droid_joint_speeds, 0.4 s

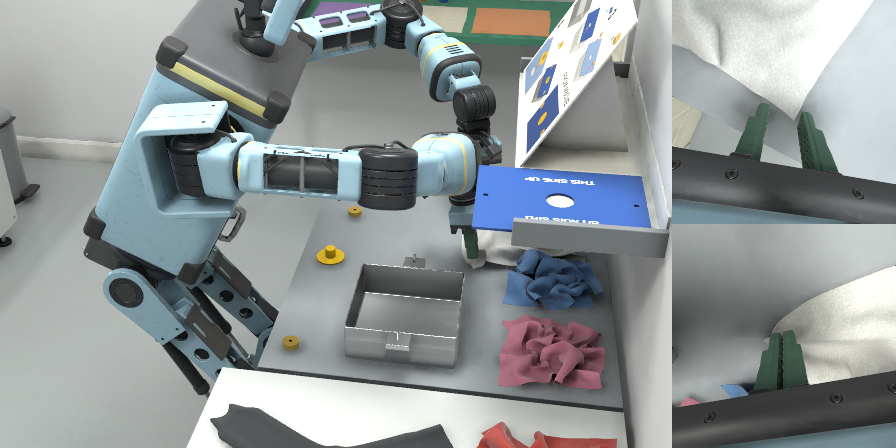R joints 124 16 -111 90 -95 69 -94, 546 -57 32, 17 -3 -98, 17 98 0, 2. L joints 125 32 -110 94 94 -69 -14, 546 156 46, 5 -4 -100, -96 -28 -3, 31. Torso joints 386. Base. Camera 498 -1561 1041, -13 84 -53, 99 13 -2

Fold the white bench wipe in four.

[0.00, 0.00, 0.00, 0.00, 0.00, 0.00, 0.00, 0.97, -0.08, -0.10, 0.02, -0.16, 0.03, -0.10, -0.61, 0.72, 0.000, 0.000, 0.000, 0.000]
